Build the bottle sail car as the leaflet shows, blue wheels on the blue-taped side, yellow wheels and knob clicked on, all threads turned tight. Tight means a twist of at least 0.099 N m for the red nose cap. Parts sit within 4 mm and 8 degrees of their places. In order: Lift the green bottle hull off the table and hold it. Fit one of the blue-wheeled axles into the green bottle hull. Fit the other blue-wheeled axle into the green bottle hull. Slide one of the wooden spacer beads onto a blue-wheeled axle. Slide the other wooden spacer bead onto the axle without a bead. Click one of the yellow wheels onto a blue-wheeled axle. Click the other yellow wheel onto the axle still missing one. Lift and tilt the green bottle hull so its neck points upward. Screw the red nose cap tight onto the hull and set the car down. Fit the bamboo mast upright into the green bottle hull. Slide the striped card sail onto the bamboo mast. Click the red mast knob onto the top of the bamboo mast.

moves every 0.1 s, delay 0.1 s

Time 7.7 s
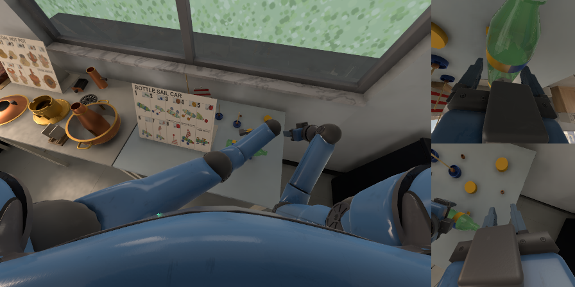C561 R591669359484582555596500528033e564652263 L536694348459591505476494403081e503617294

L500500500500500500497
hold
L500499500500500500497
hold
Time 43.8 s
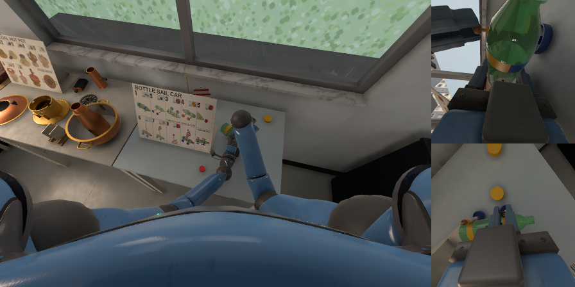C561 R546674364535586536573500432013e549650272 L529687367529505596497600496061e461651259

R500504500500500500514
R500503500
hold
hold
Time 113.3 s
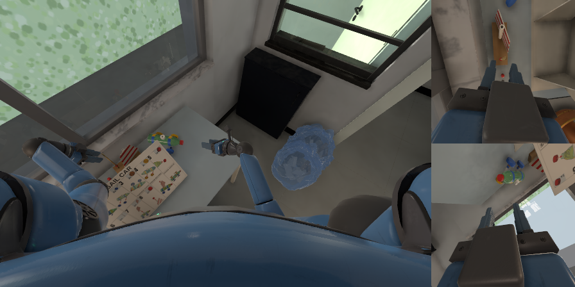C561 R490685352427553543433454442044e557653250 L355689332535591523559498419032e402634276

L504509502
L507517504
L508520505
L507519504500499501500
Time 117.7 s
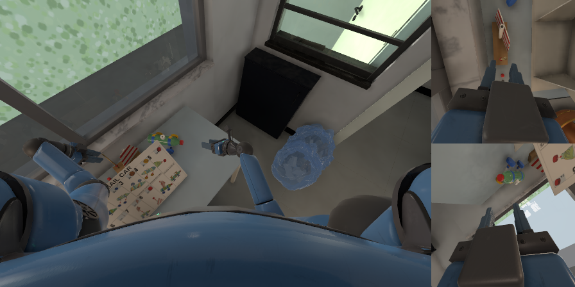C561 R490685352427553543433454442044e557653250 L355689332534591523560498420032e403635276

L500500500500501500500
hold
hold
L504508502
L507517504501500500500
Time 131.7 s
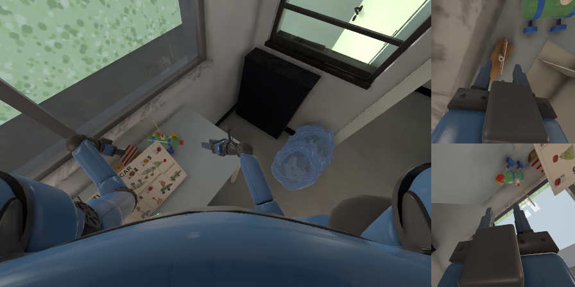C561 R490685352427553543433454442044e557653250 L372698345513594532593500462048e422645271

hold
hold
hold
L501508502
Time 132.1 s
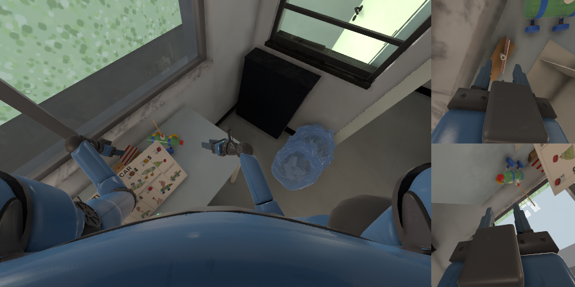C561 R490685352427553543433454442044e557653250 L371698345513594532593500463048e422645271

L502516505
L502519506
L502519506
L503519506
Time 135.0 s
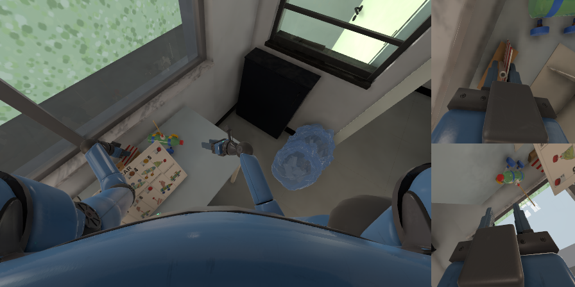C561 R490685352427553543433454442044e557653250 L373713350513594532593500462024e421644275

L500500500500500500497
hold
L500499500500500500497
hold
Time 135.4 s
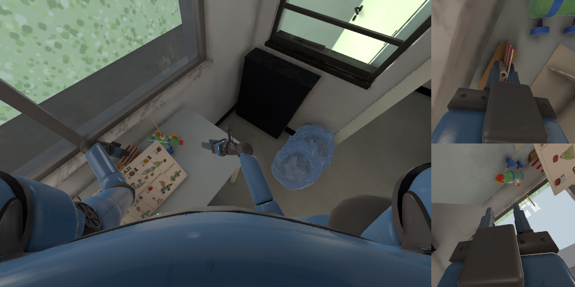C561 R490685352427553543433454442044e557653250 L373714350513594532593500462019e421644275

hold
hold
hold
L500490500
L500479500
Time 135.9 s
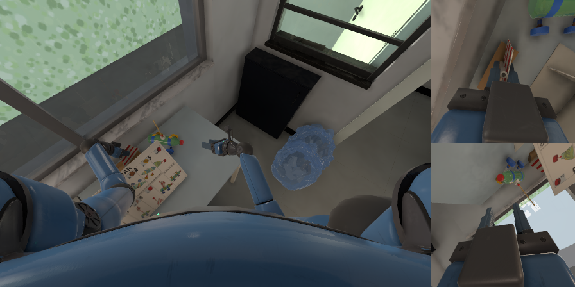C561 R490685352427553543433454442044e557653250 L373713350513594532593500462017e421644275

L500472500
L502469499
L505467499500499500500
L510466500
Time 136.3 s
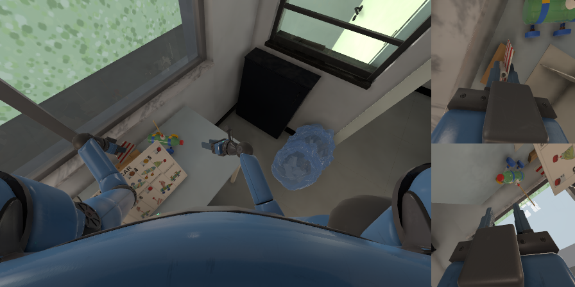C561 R490685352427553543433454442044e557653250 L374700349513594532593500463017e422644274

L518464501500498500500
L525462500500497500500
L529459500500497499500
L531458500500497499500
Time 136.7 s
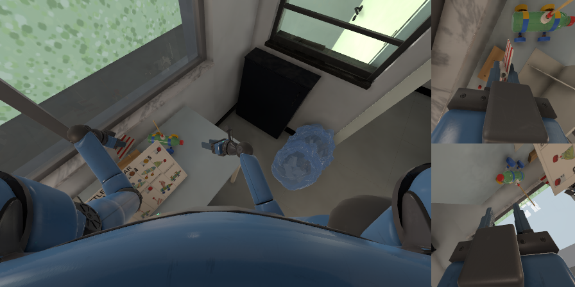C561 R490685352427553543433454442044e557653250 L382684350511594533594501466017e426646272

L531459501500497500500
L532460504500497500500
L533462509501496500500
L534464515504495500500
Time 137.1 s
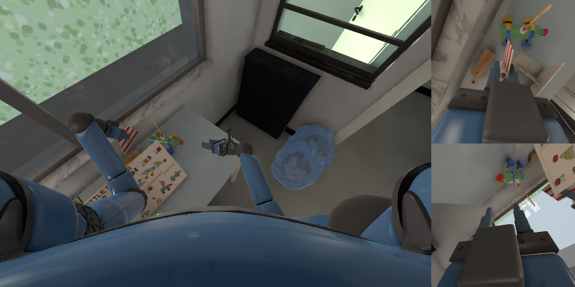C561 R490685352427553543433454442044e557653250 L396666351509594533596501471017e431647272

L536468521505494501500
L536474526504494500500
L535480531502495499500
L533486533500495499500
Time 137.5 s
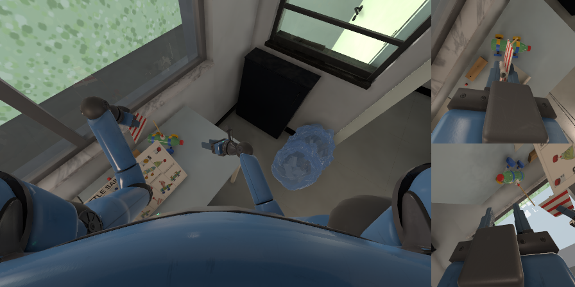C561 R489685352427553543433454442044e556653251 L411653361505592539598504480017e434646277

L528493531497496498500
L522497527496497498500
L516498521496498499500
L512498514497499499500
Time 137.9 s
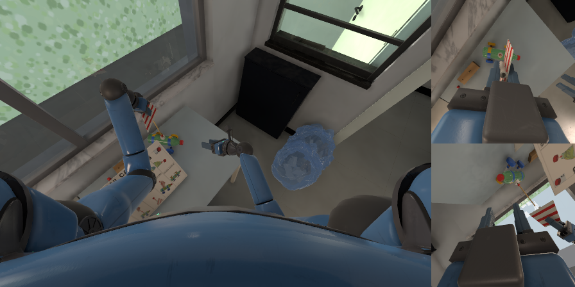C561 R490685352427553543433454442044e556653250 L423650374504593535599501486017e437642288

L506499506
hold
hold
hold
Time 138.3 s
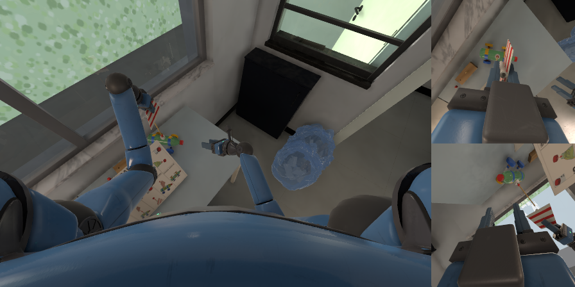C561 R490685352427553543433454442044e556653250 L425650377505594534599500486017e438640293

hold
L499500501
L497501501500499500500
L495501501
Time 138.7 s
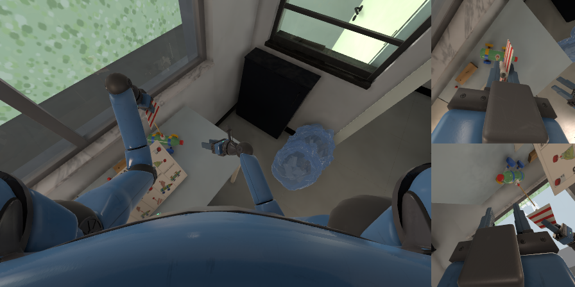C561 R490685352427553543433454442044e556653250 L425650377505594534599500486017e438640293

L494502500
L494502500
L495502501
L497502501
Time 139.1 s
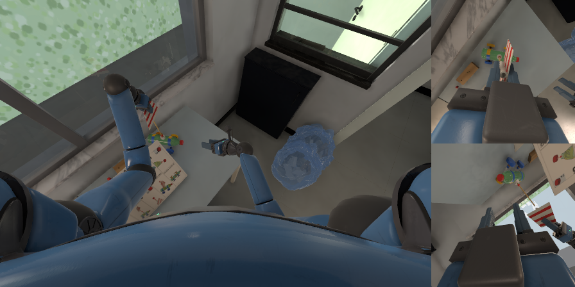C561 R490685352427553543433454442044e557653250 L422651377505594534599500487017e437640293

L498504500500499500500
L498505500
L499505500
L500505499
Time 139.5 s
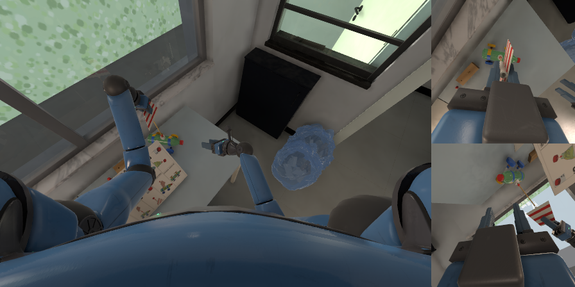C561 R490685352427553543433454442044e556653250 L421653377504594534599500488017e436640292

L500505499
L500505500
L500505500
L500505500
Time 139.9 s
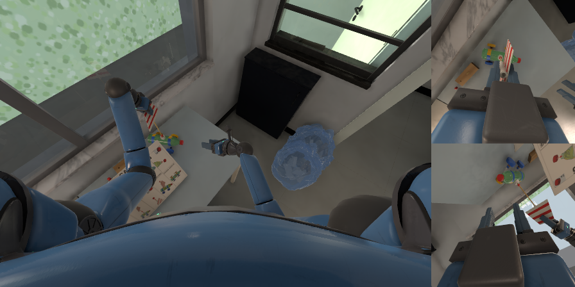C561 R490685352427553543433454442044e557653250 L421655377504594534599500488017e437640291

hold
hold
hold
L500508499
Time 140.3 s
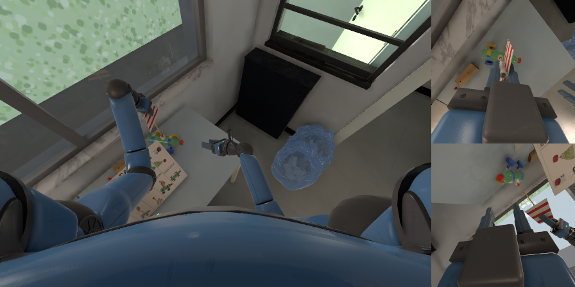C561 R490685352427553543433454442044e557653250 L421656377504594534599500488017e437641290

L501517499
L501522498500500499500
L500523498501500499500
L500525499
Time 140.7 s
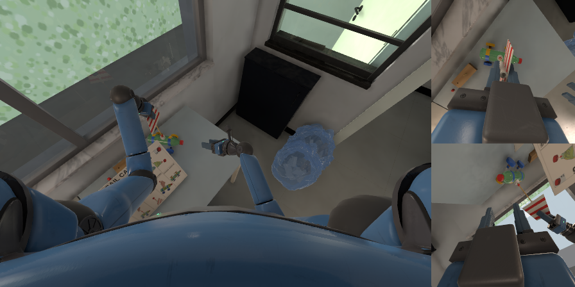C561 R490685352427553543433454442044e556653250 L421664377505594534599499488017e438642288

L500526499
L500528500
L500530500
L500529500
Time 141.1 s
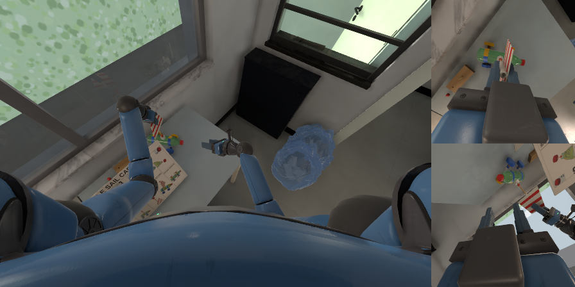C561 R490685352427553543433454442044e557653250 L421676377505594534599499488017e439644283

L500527499
L500521499
L500515500
L500510500
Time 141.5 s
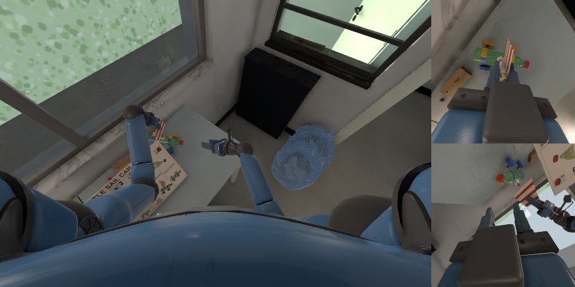C561 R490685352427553543433454442044e557653250 L421687377505594534599499488018e439646281

L500507500500500500523
L500503500
hold
hold
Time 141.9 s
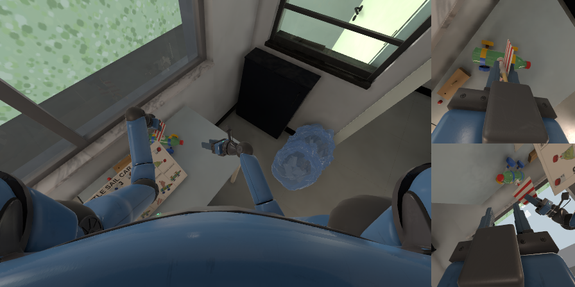C561 R490685352427553543433454442044e557653250 L421690377505594534599499488022e439646280

hold
hold
hold
hold
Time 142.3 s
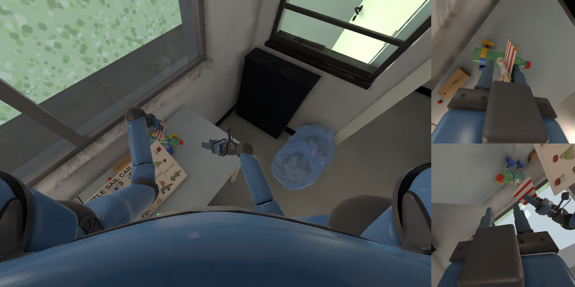C561 R490685352427553543433454442044e557653250 L421690377505594534599499488041e440646280

hold
hold
L500489496
L499479492
L497471488
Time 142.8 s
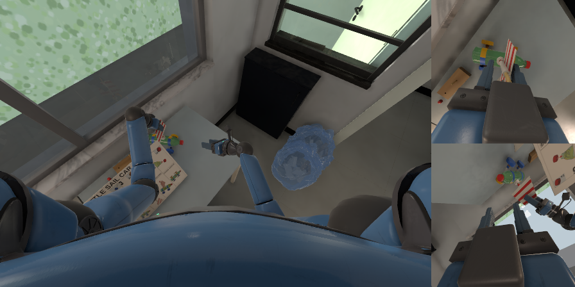C561 R490685352427553543433454442044e557653250 L421688376505594534599499488041e440646280

L494469485500501500497
L483475481499502500500
L471482476498503501500
L462486472497503501500
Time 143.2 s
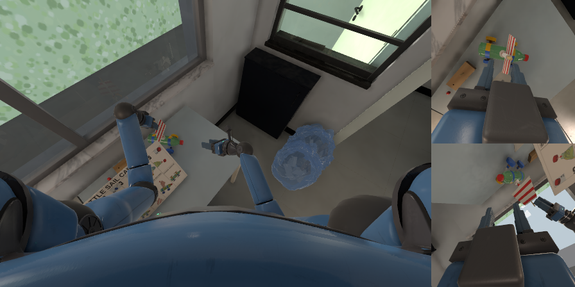C561 R489685352426553543433454442044e556653250 L417676369505594534599499487038e438647278

L458488470497503501500
L457491469497504501500
L457495469497504501500
L457503470497504501500
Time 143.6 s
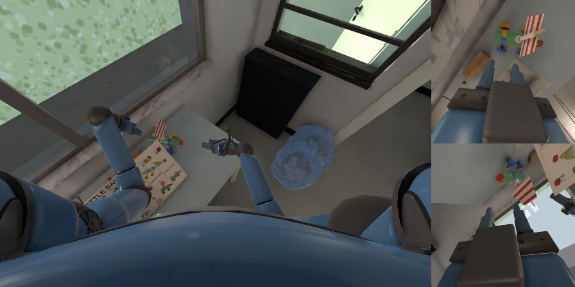C561 R490685352427553543433454442044e557653250 L400671356506595530598500481038e433647275

L458511470497503501500
L460520471497503501500
L463527472497503501500
L466532475497503501500
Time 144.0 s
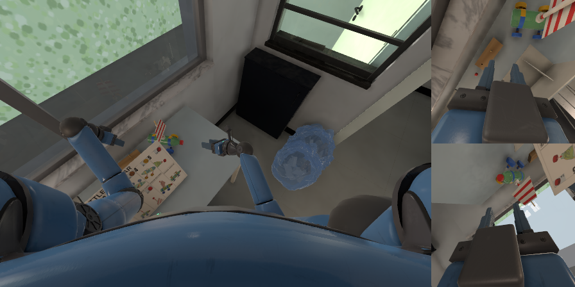C561 R490685352426553543433454442044e556653250 L382675343507596526597500476038e427647272

L468535477497503502500
L469537478498502502500
L471539479498502501500
L472541480498502501500
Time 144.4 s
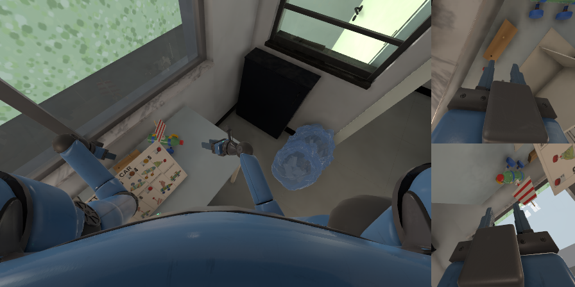C561 R490685352427553543433454442044e557653250 L367690332507597522596500472038e423647268

L473542480498502501500
L474541481498502501500
L475539482498502501500
L477535484499502502500
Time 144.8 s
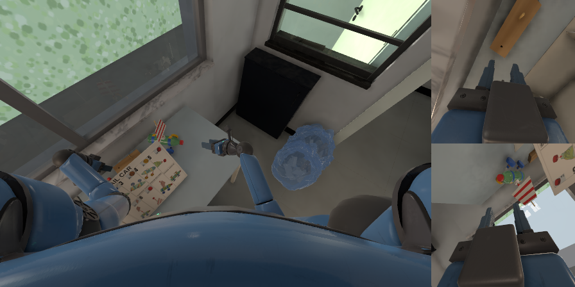C561 R490685352427553543433454442044e557653250 L355709323507598519595499468038e417645268

L481529486499502502500
L486521489499501501500
L490514493
L495507496
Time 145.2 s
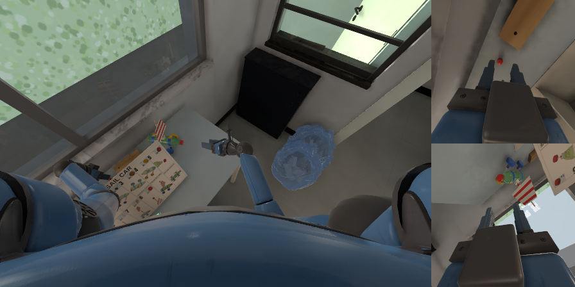C561 R490685352427553543433454442044e557653250 L347722317506598517594500466038e410641269

hold
hold
hold
hold
